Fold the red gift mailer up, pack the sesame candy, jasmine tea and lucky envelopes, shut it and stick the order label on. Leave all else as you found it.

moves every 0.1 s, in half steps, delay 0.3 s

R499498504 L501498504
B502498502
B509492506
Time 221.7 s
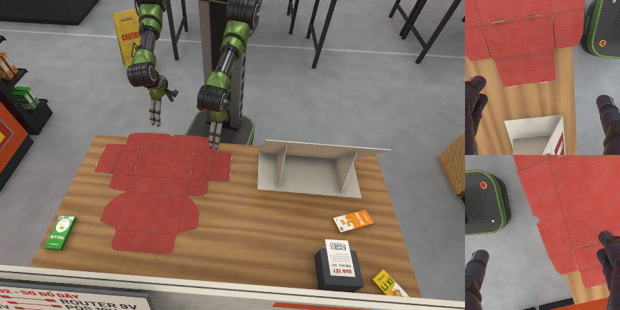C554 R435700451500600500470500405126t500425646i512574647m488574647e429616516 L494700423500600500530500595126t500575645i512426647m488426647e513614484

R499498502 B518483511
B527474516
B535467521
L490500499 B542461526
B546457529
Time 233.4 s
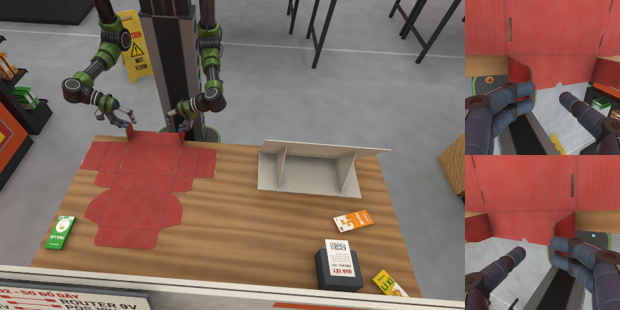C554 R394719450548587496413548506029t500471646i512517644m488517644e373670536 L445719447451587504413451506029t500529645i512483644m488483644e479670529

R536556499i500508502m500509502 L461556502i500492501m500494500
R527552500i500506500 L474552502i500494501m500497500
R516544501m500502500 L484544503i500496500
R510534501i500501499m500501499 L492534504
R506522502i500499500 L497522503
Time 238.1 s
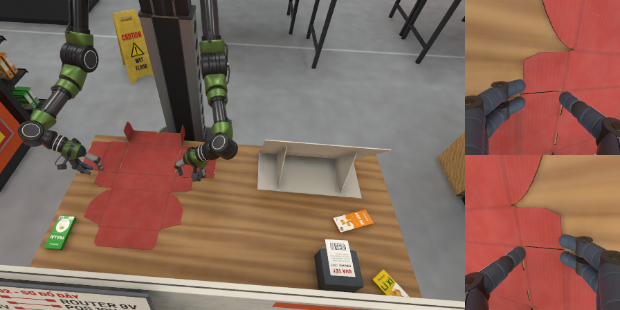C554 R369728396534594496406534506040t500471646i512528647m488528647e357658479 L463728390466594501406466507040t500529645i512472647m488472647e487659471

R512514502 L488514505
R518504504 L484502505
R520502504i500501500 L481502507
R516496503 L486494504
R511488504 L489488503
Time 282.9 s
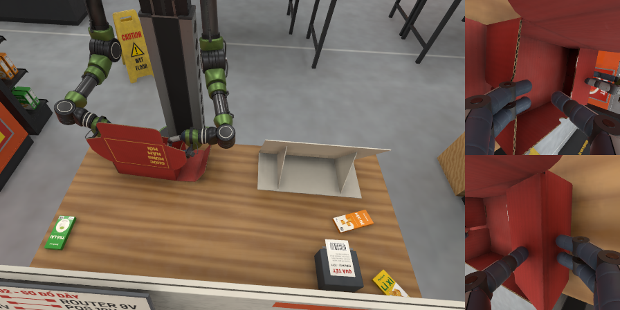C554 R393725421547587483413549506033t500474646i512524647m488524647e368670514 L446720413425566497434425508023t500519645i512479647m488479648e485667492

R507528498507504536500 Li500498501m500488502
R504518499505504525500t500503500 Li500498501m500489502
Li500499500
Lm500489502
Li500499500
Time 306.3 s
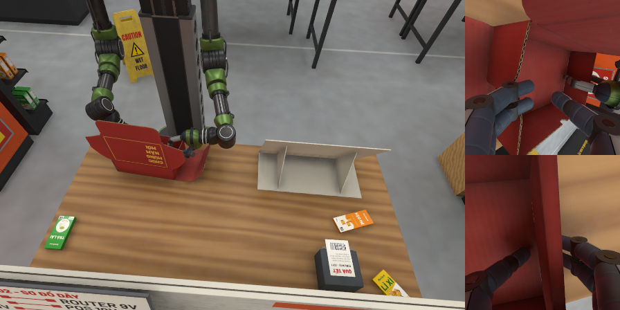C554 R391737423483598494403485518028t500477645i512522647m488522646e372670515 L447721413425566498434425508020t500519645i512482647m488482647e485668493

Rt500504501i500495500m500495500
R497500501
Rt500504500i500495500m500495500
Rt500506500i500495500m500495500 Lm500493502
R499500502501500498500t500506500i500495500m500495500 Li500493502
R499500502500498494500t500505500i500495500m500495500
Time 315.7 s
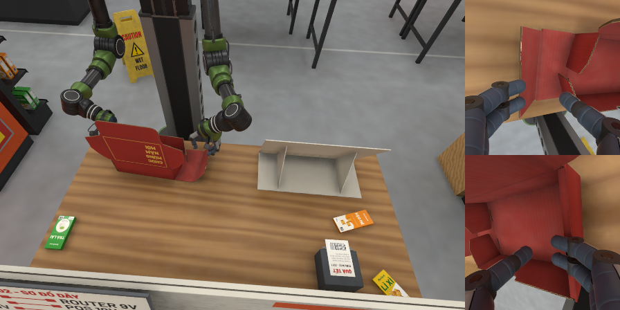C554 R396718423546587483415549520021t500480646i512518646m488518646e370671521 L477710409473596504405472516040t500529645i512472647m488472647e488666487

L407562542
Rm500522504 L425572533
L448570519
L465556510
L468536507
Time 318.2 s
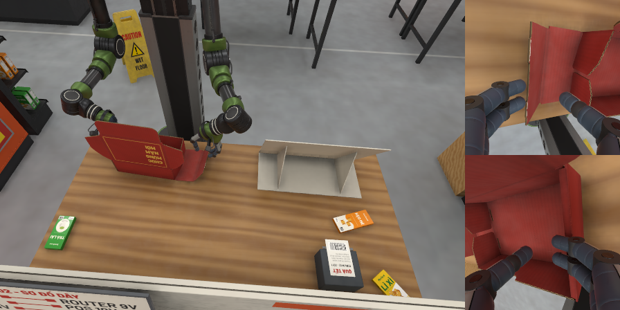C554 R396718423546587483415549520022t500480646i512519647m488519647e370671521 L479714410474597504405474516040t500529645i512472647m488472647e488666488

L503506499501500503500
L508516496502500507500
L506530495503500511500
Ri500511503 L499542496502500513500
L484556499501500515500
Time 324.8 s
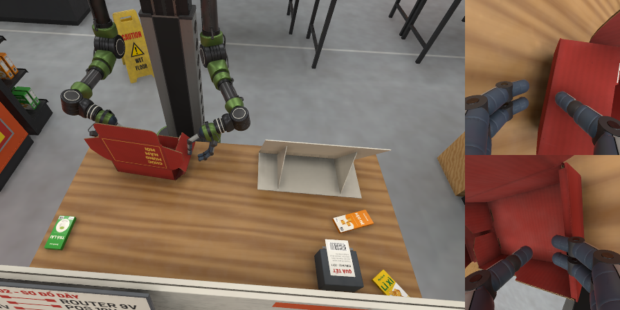C554 R396718423546587483415549520022t500480646i512519647m488519647e370671521 L468722412445577467418443502030t500524645i512476647m488476647e484670508

Rm500527504 L448498500499524508500
L458500501501520504500
L473500500
L485500500
hold
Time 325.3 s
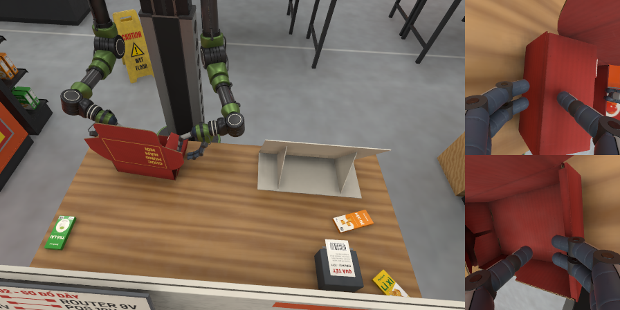C554 R396718423546587483415549520022t500480646i512519647m488519647e370671521 L457721412433571476426435515033t500526646i512476647m488476647e485670503

Lt500499500
hold
Ri500508502 L494502500499502497500
L483502501499510497500
L471504505500518494500t500499499
L468508509504526489500
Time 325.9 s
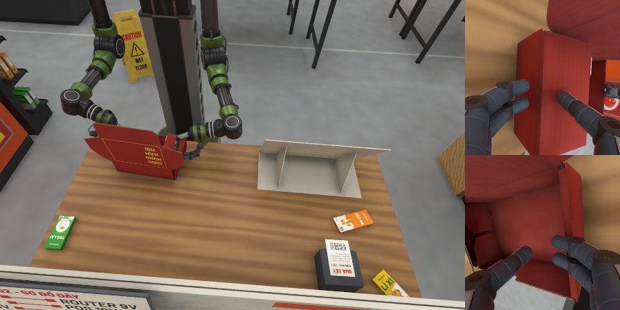C554 R396718423546587483415549520022t500480646i512519647m488519647e370671521 L455721412432570478427434517033t500526646i512476647m488476647e485670502

L471512512506526481500
L478518510507518473500
Rm500528504 L482522505507506466500
L485526501506498460500
L486532498508494456500
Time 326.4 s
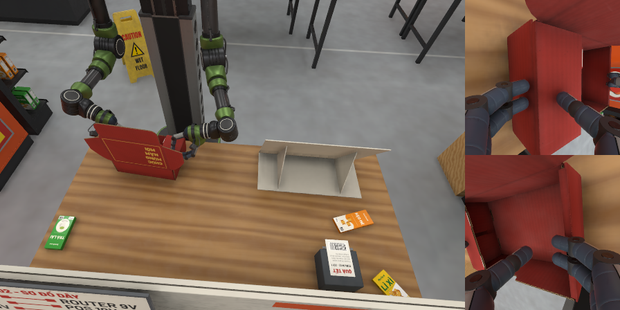C554 R396718423546587483415549520022t500480646i512519647m488519647e370671521 L451722414435575488425439525032t500525645i512476647m488476647e484669498

L486536498508492454500
L487538496508492454500
L489538496508492454500t500498501
L489532496506494456500
L492522498t500497499i500503499m500503499
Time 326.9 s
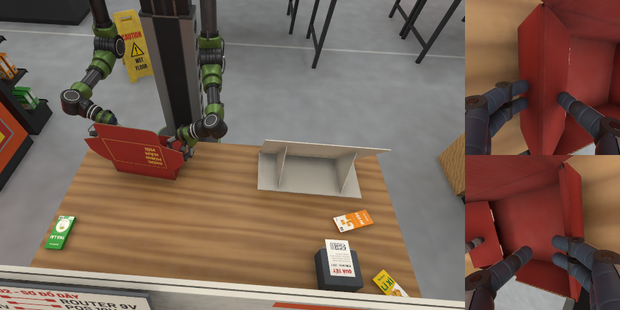C554 R396718423546587483415549520022t500480646i512519647m488519647e370671521 L449729414461592493409463521033t500526645i512476647m488476647e482669499

L494512498501498484500t500495498i500506499m500505499
Lt500497498i500504499m500504499
L496502499501500498500t500498500m500503500
Lt500499500i500502500m500502500
L496502499t500499500
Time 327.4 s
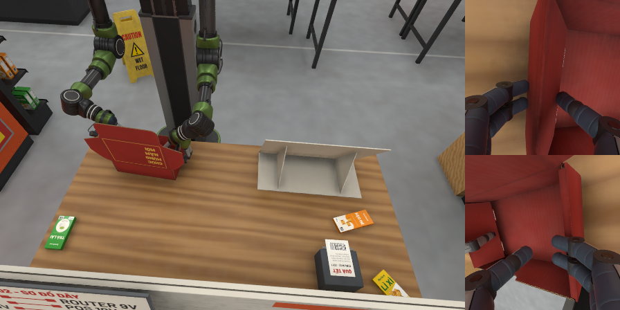C554 R396718423546587483415549520022t500480646i512519647m488519647e370671521 L448733414479598494403481517030t500524645i512477646m488477646e480669499

L500508500499500496500t500493498i500507499m500507499
L505514497499500491500t500484494i500514496m500514496
L509516497499500489500t500477490i500519493m500519493
L509514497
L509510497t500479491i500515495m500515495
L509506497m500512497
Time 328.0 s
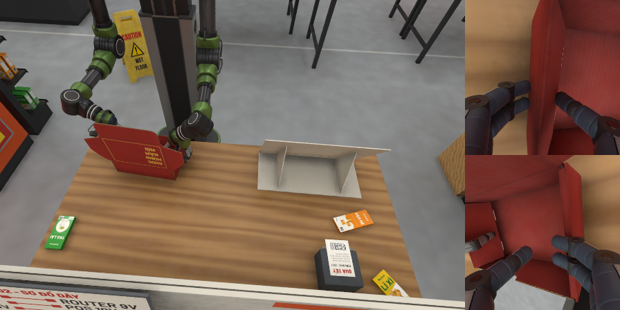C554 R396718423546587483415549520022t500480646i512519647m488519647e370671521 L449734414482598494403484518022t500521644i512481645m488481645e480669499

Lt500480492
Rm500529504 Li500510498
hold
Lt500480491
hold
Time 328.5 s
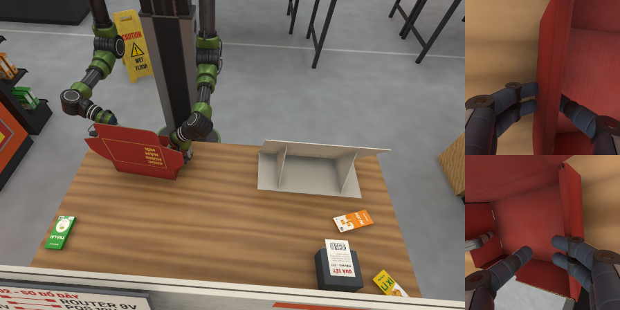C554 R396718423546587483415549520022t500480646i512519647m488518647e370671521 L451735414485599494403486518012t500517643i512489643m488489643e480669499

hold
hold
L503504497504500514500t500482492i500507498m500506499
L506504495509502526500t500484494i500504499m500504500
Rm500530504 L508506496511504537500t500486495i500503500m500503500
L508504496509504543500t500488495i500502500m500502500
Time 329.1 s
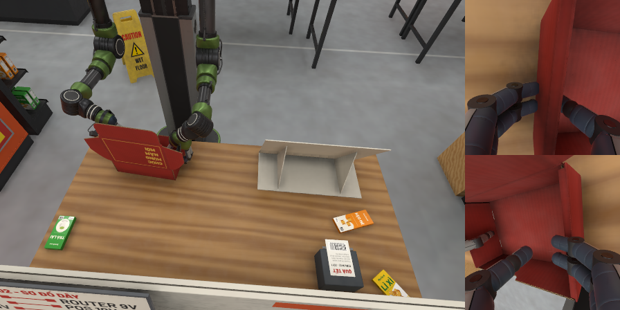C554 R396718423546587483415549520022t500480646i512519647m488518647e370671521 L451735414485599494403486518011t500517643i512489644m488489643e480669499

L508504496509502545500t500488495i500501500m500501500
L508504496507502544500t500489495
L508504496508502542500t500489496i500501500m500501500
L508502496506502540500t500489496
L506500495505502529500m500501500
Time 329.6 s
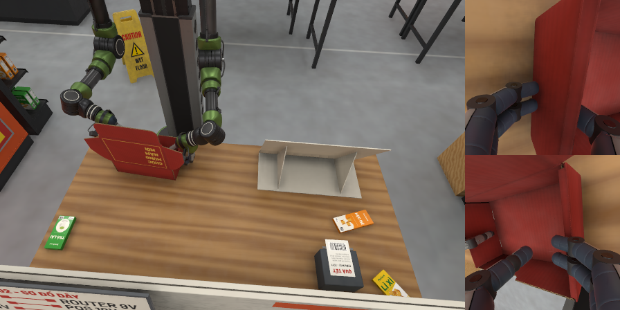C554 R396718423546587483415549520022t500480646i512519647m488518647e370671521 L451736414458591501411459518014t500518644i512487644m488487644e483667492

Li500501500
Lt500488495m500501500
hold
Rm500530503
hold
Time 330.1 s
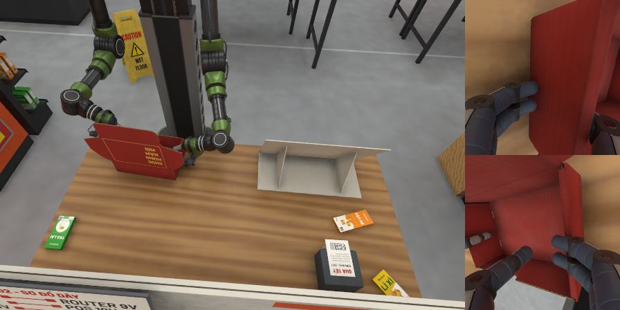C554 R396718423546587483415549520022t500480646i512519647m488518647e370671521 L451736413444582504419444518017t500520645i512486644m488486644e485666486

L503504497t500481491i500507498m500507498
L503514497t500476488i500511497m500511497
Rm500531503 L503522499t500476488
L501528498t500475487i500511497m500511497
L499530497t500477489i500509498m500509498
L498528499t500479491i500511496m500511496
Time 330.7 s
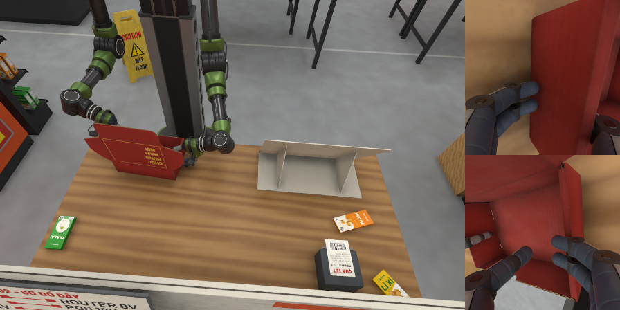C554 R396718423546587483415549520022t500480646i512519647m488519647e370671520 L452736413444582504419444518013t500518644i512488644m488488644e485665485

Ri500508502
hold
hold
L496526499t500480493i500508498m500508498
L496528499t500482493i500507498m500507498
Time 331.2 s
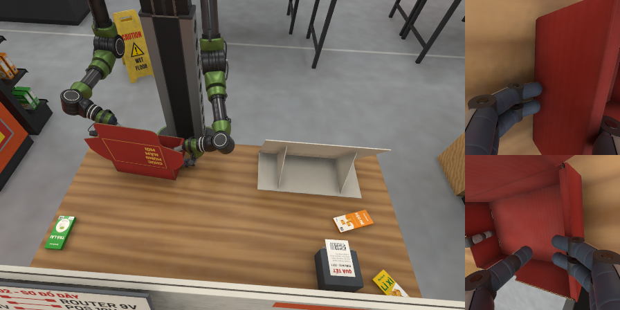C554 R396718423547587482415550519022t500480646i512519647m488518647e370671520 L452737413445583503418445518010t500518643i512491642m488491642e486665485

L496532499t500483494i500506499m500506499
L496534499m500505499
L496538499t500483495
L496538499i500505500m500504500
L496538501t500483495
hold
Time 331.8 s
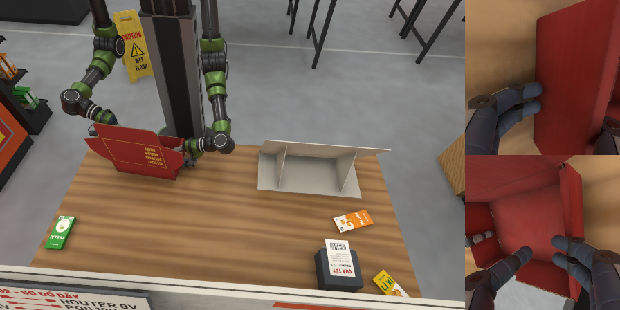C554 R396718423547587482415550519022t500480646i512519647m488519647e370671520 L452738413445583503418445518011t500519643i512491642m488491642e486665484

Ri500507502 Li500505499
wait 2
Lt500492498i500502500m500502500
Lt500500501i500501500m500501500
Ri500507501m500532502 L493534502503500505500t500501500i500498500m500498500
L493530502504500501500
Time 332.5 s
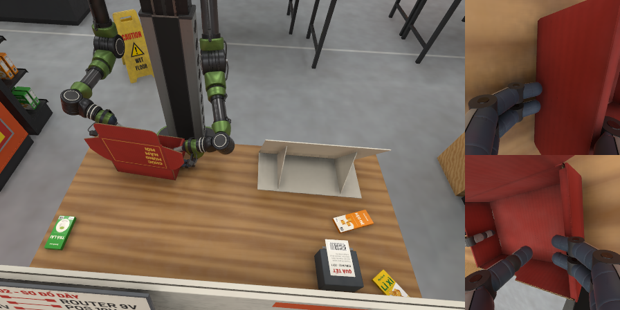C554 R396718423547587482415550519022t500480646i512519647m488518647e369671520 L452738413445583503418445518012t500520643i512491643m488491642e486665484

hold
Lt500503502i500492504m500490505
Lt500499502i500495504m500493505
Rm500531503 Lt500496501i500496503
Lm500494503
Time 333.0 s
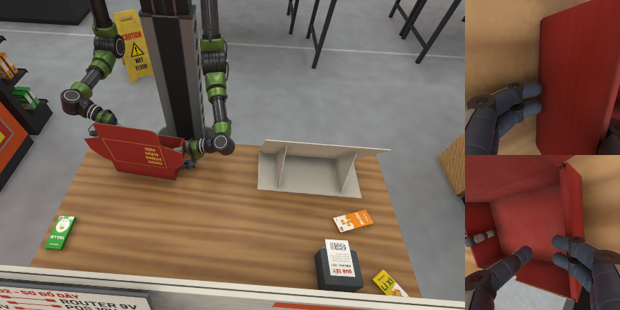C554 R397718423547587482415549519023t500480646i512520647m488519646e370671520 L452739413445583503419445518019t500528643i512490642m488492641e486664483

Ri500506502 L492526504501500503500
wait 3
Ri500505502 L492510504
L491494503
L491480503501500496500
L491466501498498487500t500497500
L492442504493498475500t500498500i500501500m500499501
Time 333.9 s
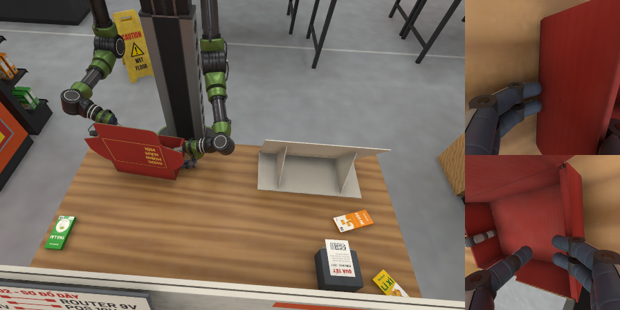C554 R397718423546587482415549519023t500480646i512520647m488519646e370671520 L452739413445583503418446518023t500531645i512490644m488492643e486665484

Ri500505501m500530504 L494420505491498468500t500498501i500491501m500490502
L496402507492498472500
L494394506495496484500m500492501
L483404507502490501500m500497500
L470426507508484513500
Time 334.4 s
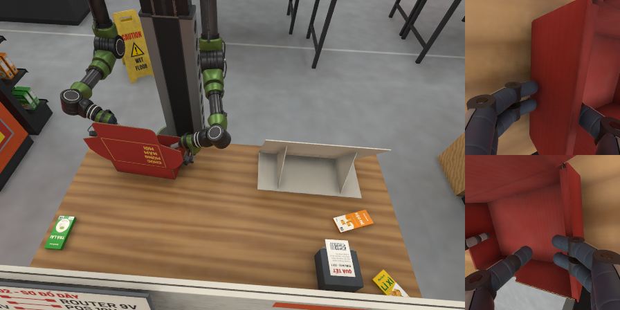C554 R396718423546587483415549520023t500480646i512520647m488520647e370671521 L451732413454589501413455519023t500525645i512485646m488485646e483668492

L462460507510484522500
Ri500504501m500529504 L461488504508490521500
Rm500528504 L472512504
L483522501501500509500
Ri500503501 L494526500
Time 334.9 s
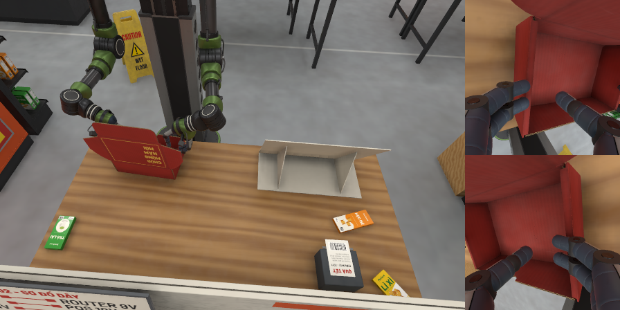C554 R396718423546587483415549520023t500480646i512520647m488520647e370671521 L447714415455589499411455511030t500524646i512477647m488477647e482669499

Ri500503500 L498526499
Rm500528503 L498526499
L498526499
L497530501
L497532501i500496501m500494502
